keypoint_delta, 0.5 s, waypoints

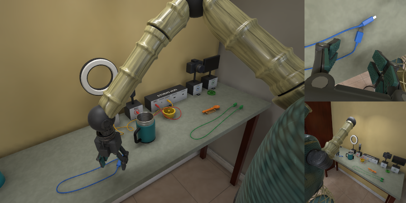R -175 562 491, 1 100 9, 98 0 -17, 75. Base. Camera 624, -2 51 86, 100 4 0

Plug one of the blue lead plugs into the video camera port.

R502542503537500494461500508 B500500500
